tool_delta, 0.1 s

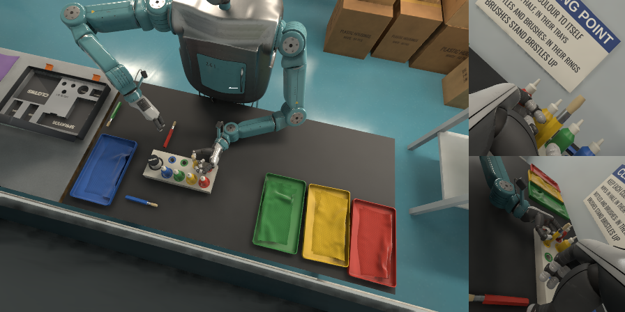R -305 870 509, 0 100 0, 69 -1 -73, 35, tips 15 22 124, 21 72 126, 4 71 125. L -157 927 352, -96 3 -27, -27 4 96, 21, tips 17 -22 106, 17 -71 108, 6 -44 74. Base. Camera 1003, 1 92 38, 100 -2 0

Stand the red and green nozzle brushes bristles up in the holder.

R500500500500500500512t500483502i497520502m501476477 L500500500500500500501t500500500i500500500m500500500 B500500500
